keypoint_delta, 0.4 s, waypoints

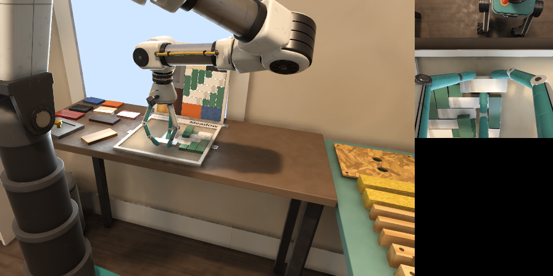R -120 438 793, 0 100 0, -70 0 71, 34, tips 0 -23 199, 20 10 199, -22 12 200. Base. Camera 477, 2 47 88, 100 -5 0

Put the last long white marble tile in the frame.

R499514501491500510511500488t500501500i497500499m507496498
